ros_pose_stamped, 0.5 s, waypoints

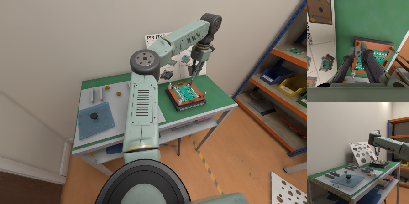R 751 -361 118, 0 0 -100, -96 -26 0, 15. Base. Camera 233 -15 503, 66 -13 -74, -19 -98 0
pose: {position: {x: 0.7507, y: -0.3610, z: 0.1179}, orientation: {x: -0.795, y: 0.607, z: -0.001, w: 0.001}}
gripper: {position: 0.0145}
base: {forward: 0.0000, left: 0.0000, turn_left: 0.000}

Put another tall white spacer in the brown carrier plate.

pose: {position: {x: 0.7506, y: -0.3609, z: 0.0938}, orientation: {x: -0.795, y: 0.607, z: 0.000, w: 0.000}}
gripper: {position: 0.0114}
